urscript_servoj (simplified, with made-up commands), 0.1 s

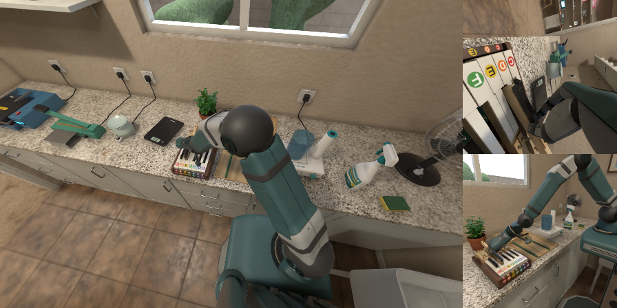R joints -52 39 106 -17 -50, 466 496 102, 60 3 -80, 1 100 4, 0, tips 16 35 124, 16 56 125, 7 45 63. Torso joints 698. Base. Head 10 56. Camera 10 186 757, 55 10 -83, 17 -98 0
servoj([-0.9092, 0.6795, 1.8486, -0.2969, -0.8642])
rq_move(254)
set_thumb([0.016, 0.035, 0.124])
set_index([0.016, 0.056, 0.125])
set_middle([0.007, 0.045, 0.063])
set_torso([0.698])
set_base([0.000, 0.000, 0.0000])
set_head([0.1751, 0.9772])

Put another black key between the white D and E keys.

servoj([-0.9105, 0.6855, 1.8505, -0.3052, -0.8635])
rq_move(255)
set_thumb([0.016, 0.045, 0.121])
set_index([0.018, 0.048, 0.122])
set_base([0.000, 0.000, -0.0001])
